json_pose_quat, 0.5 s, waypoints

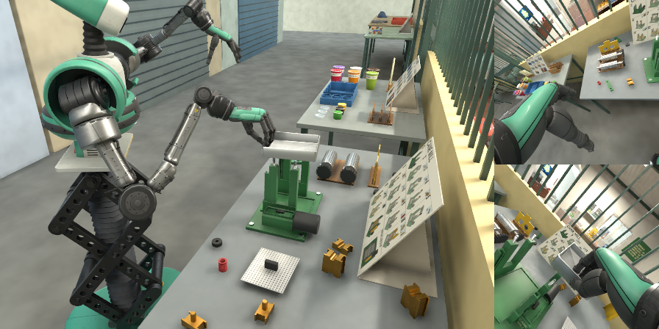R 501 -205 286, 41 -14 -90, 90 -11 43, 0, tips 15 39 123, 21 53 125, 2 49 124, -12 47 122, -27 49 109. L 423 300 425, -1 0 -100, -100 -8 1, 96, tips 15 12 123, 21 -106 124, 4 -106 125, -13 -107 122, -28 -104 102. Base. Camera 305 -1187 706, 13 89 -44, 99 -14 -1
{"right": {"position": [0.501, -0.205, 0.286], "rotation": [0.192, 0.737, 0.638, 0.115], "gripper": 0.000, "thumb": [0.015, 0.039, 0.123], "index": [0.021, 0.053, 0.125], "middle": [0.002, 0.049, 0.124], "ring": [-0.012, 0.047, 0.122], "little": [-0.027, 0.049, 0.109]}, "left": {"position": [0.423, 0.300, 0.425], "rotation": [0.004, 0.735, -0.678, 0.000], "gripper": 0.096, "thumb": [0.015, 0.012, 0.123], "index": [0.021, -0.106, 0.124], "middle": [0.004, -0.106, 0.125], "ring": [-0.013, -0.107, 0.122], "little": [-0.028, -0.104, 0.102]}, "base": [0.000, 0.000, 0.000]}

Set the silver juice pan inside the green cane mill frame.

{"right": {"position": [0.529, -0.104, 0.272], "rotation": [0.200, 0.768, 0.600, 0.102], "thumb": [0.009, 0.062, 0.113], "index": [0.020, 0.034, 0.115], "middle": [0.005, 0.040, 0.119], "ring": [-0.012, 0.042, 0.118]}}
